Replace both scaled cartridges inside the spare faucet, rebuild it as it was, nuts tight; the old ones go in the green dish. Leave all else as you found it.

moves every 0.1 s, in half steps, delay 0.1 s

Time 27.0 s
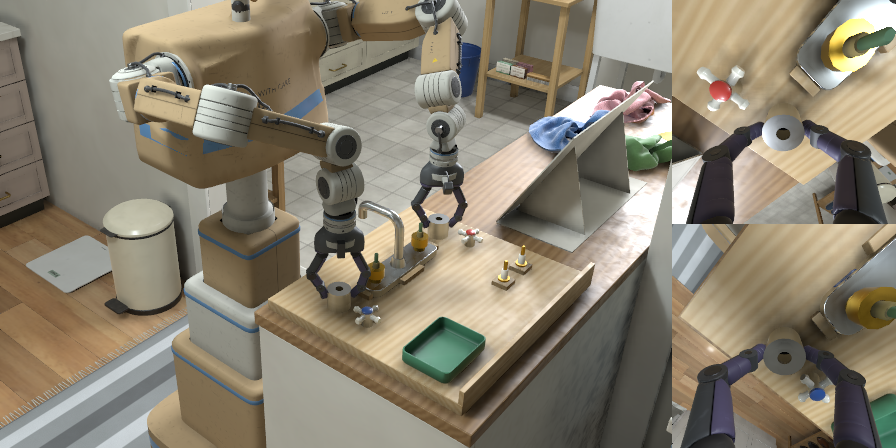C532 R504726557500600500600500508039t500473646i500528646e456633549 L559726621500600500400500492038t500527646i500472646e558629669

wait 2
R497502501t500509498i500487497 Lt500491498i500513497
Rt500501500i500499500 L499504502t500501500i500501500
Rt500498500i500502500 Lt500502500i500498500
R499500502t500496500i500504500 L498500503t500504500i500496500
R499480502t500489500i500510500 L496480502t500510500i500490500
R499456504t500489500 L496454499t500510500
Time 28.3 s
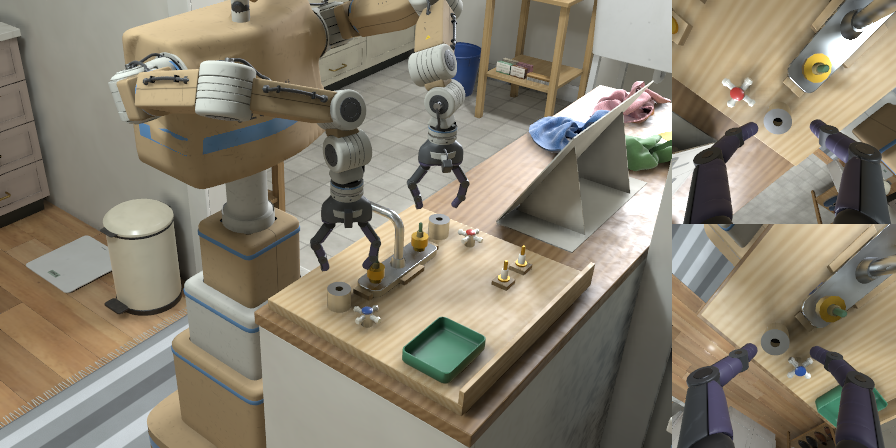C532 R509711561500600500600500508062t500460646i500539647e458624554 L556711616500600500400500492061t500539646i500462647e553620667

R562508555 L454508431
R539522538 L468522455
R517530518 L483530479
R504524508 L494524494
hold
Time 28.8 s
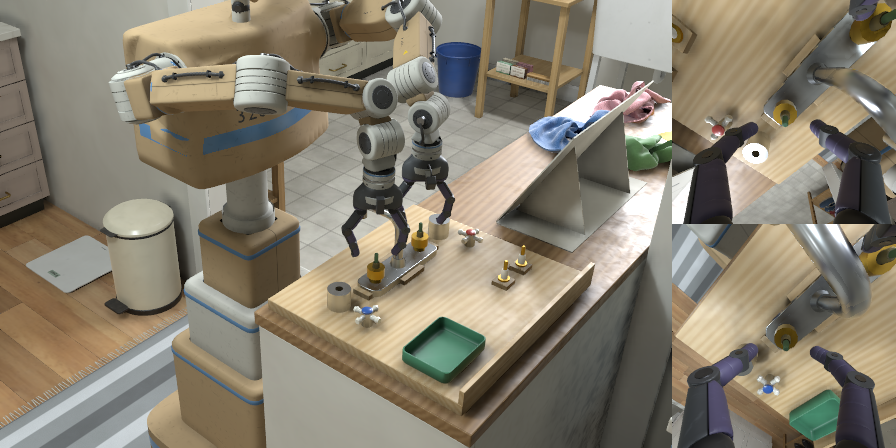C532 R522713572499600500600501508061t500461646i500539647e470628568 L547713601500600500400500492061t500539646i500461647e541625653

hold
hold
hold
hold
hold
R497518501t500505500i500495500 L496518502t500495500i500505500
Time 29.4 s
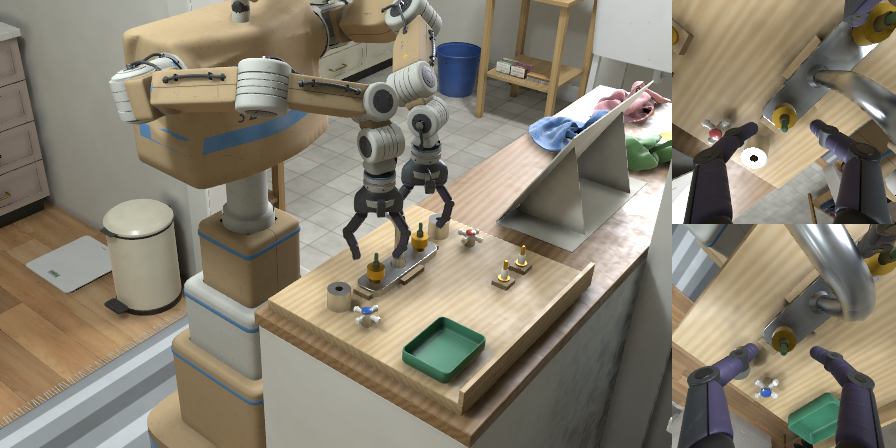C532 R522714572500600500600500508061t500461646i500539647e470629568 L547714601500600500400500492061t500539646i500461647e541625653

R496534499 L495534504
R494542501t500505500i500495500 L497542505t500495500i500505500
R496538502t500505500i500495500 L498538503t500495500i500505500
R498528503t500506500i500495500 L498528503t500495500i500505500
R497516501t500506500i500495500 L498516503t500495500i500505500
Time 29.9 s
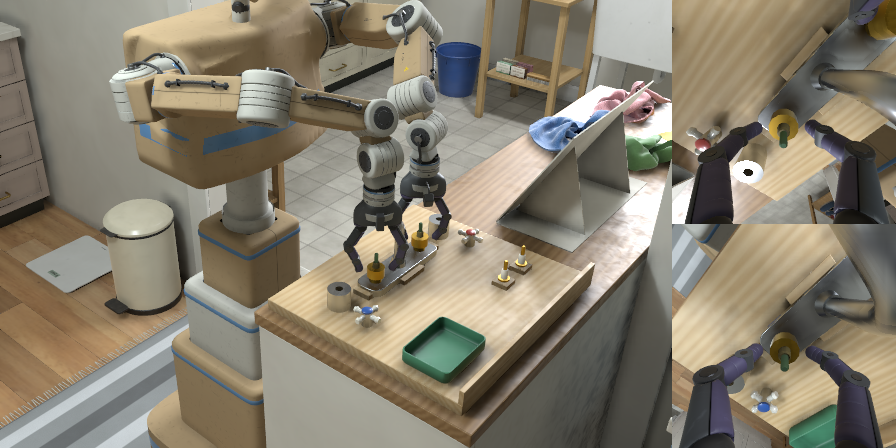C532 R522722572499600500600501508048t500468646i500533647e471633568 L547722601500600500400500492048t500532646i500468647e542630652

R497508501t500506500i500495500 Lt500495500i500505500
Rt500506500i500494500 Lt500495500i500505500
Rt500506500i500495500 Lt500495500i500505500
Rt500501500i500495500 Lt500495500i500505500
Ri500494500 Lt500495500i500505500
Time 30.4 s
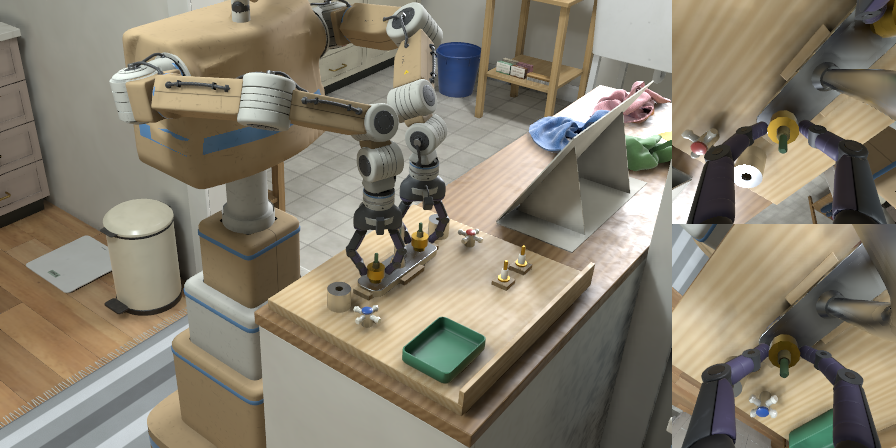C532 R522723572500600500600500508033t500476647i500525647e471635568 L546723601500600500400500492033t500524646i500475647e542631652

Rt500510497i500488496 Lt500492497i500513496
Rt500529487i500464482 Lt500475489i500537482
R496502502500498500500t500542475i500448463 L499502502500498500500t500461477i500553462
R496500502500488500500t500545470i500444455 L499500502500488500500t500458472i500556455
R496500502500476500500t500544471 L499500502500476500500t500457472i500557455
R499498502500456500500t500543472e502482508 L499500502500456500500t500458473
R499498502500438500500 L499498502498438499500
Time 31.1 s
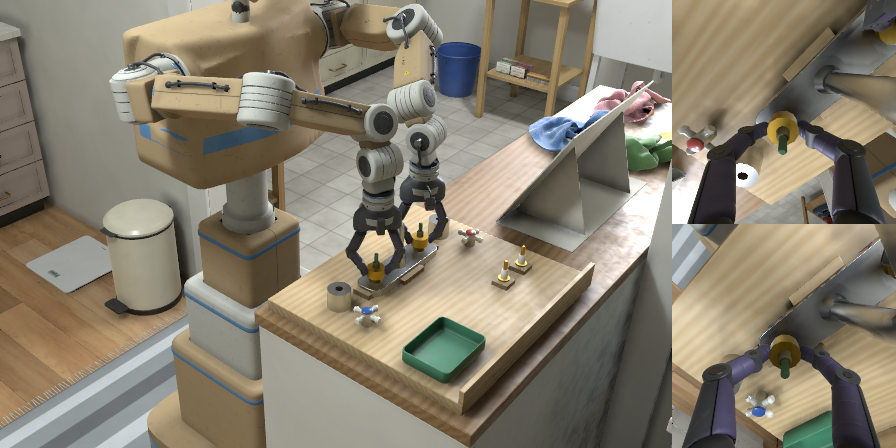C532 R522724572500600500599500516027t500479645i500523646e471634567 L546724601500600500401500484027t500521645i500477646e542632652

R498498503500416500500 L499500502497410501500
R498498503500398500500 L498498503499390502500
R496498502500388500500e503492509 L498498503499380502500
R496498502500388500500e502500504 L498500503500380500500e498512496
R496498502500388500500e502502504 L498500503500378500500e498502496
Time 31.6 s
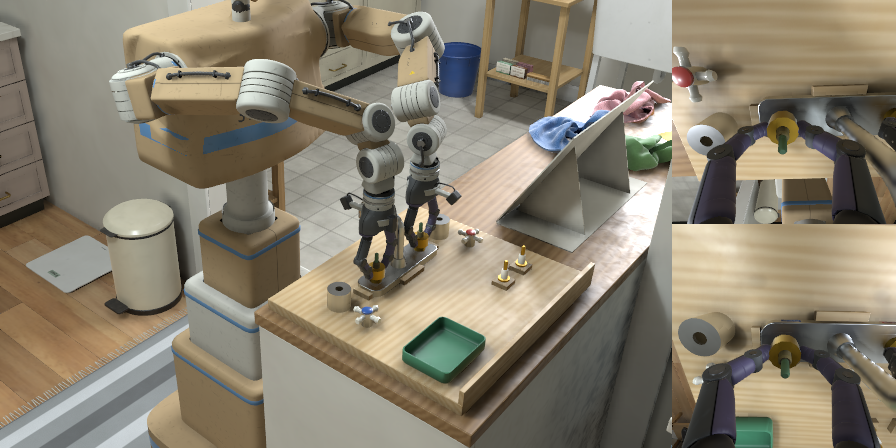C532 R522724572500600500559500581027t500479645i500523646e471630569 L547724601500600499445500417027t500521645i500477646e544636652

R496498502500390500500 L498498503500378500500e493496496
R496498502500388500500e503498507 L498498503499376502500e497496498
R496498502498388499500e502502504 L497500505499378502500e497498498
R496500502498386499500e502500504 L498500503499378502500e497498498
R496500502500386500500e502498504 L496500502500376500500e495498497
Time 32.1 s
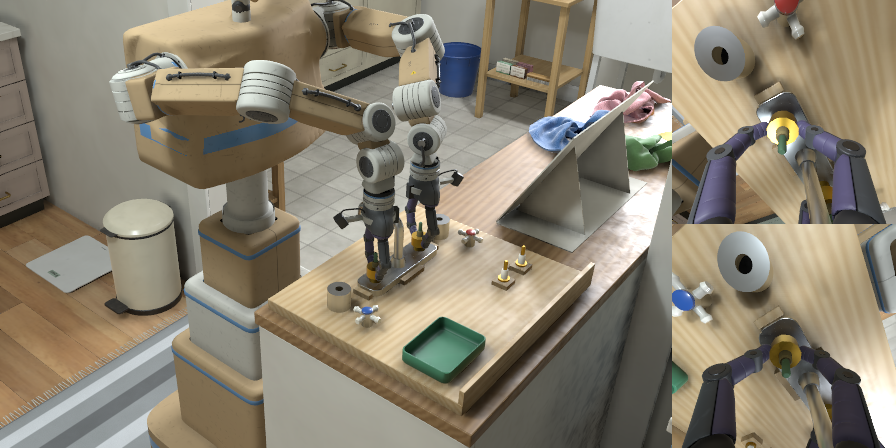C532 R522724572500600500463500593027t500479645i500523646e471631569 L547723601500600500550500413027t500521645i500477646e544637652

R496498502500386500500e504500505 L496500502500376500500e495498497
R496498502500386500500 L496500502500378500500e493496496
R494500501500388500500e501496506 L496500502499380502500e495498497
R494498501500388500500e501500503 L496498502499380502500e498498496
R496498499500390500500e502500501 L496500502500378500500e495498497
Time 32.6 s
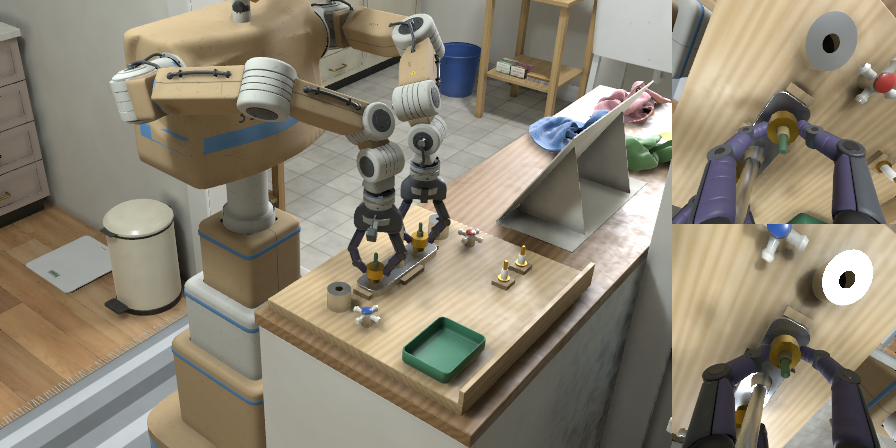C532 R522724572500600500401500515027t500479645i500523646e471630569 L547723601500600500600500507027t500521645i500477646e544637652

R497498501500386500500e501500503 L496500502500376500500e496498495
R496498499500388500500e501500503 L496500502500378500500e492496494
R496498499501386498500e500500500 L496500502499376502500
R496498499501388498500 L496498502499378502500e497502498
R496498499500390500500e501494506 L497498501500380500500e496494495
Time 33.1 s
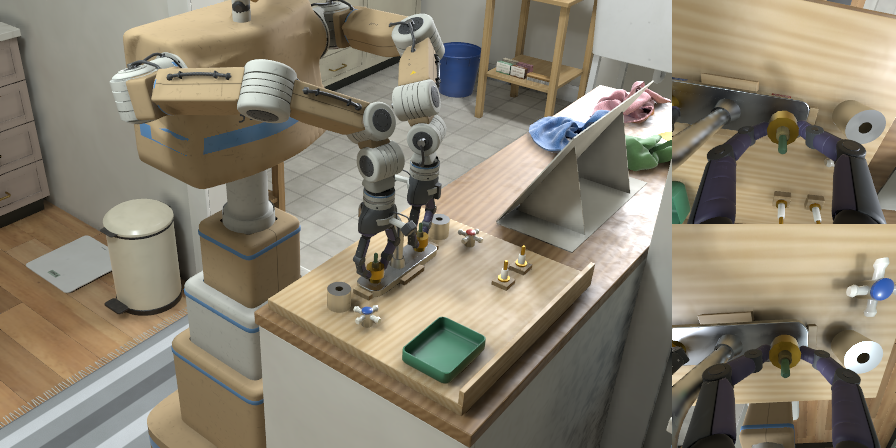C532 R522723572499600500436500424027t500479645i500523646e471631569 L547723601500600500539500592027t500521645i500477646e544637653

R498498499500388500500 L497500501500378500500e493494496
R498498499501394498500 L496498502500384500500e495496497
R498498499501432498500 L497498501499426502500
hold
R497498501500496500500 L499500502500496500500
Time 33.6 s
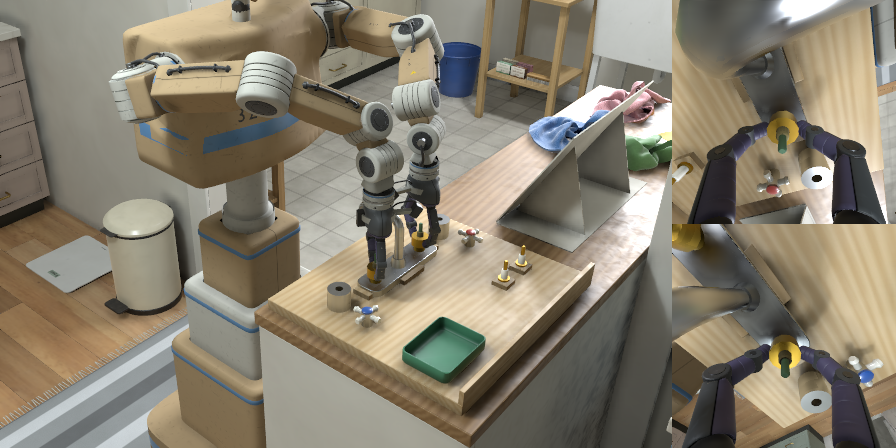C532 R522723572500600500519500402027t500479645i500523646e471628570 L546723601500600500446500584027t500521645i500477646e544637652

hold
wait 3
R497500501t500524490i500465483 Lt500477490i500535484
Rt500499500i500499500 L499502502t500500501i500501500
Rt500498500i500502500 Lt500502500i500498500
R497502501t500496500i500504500 Lt500503500i500496500
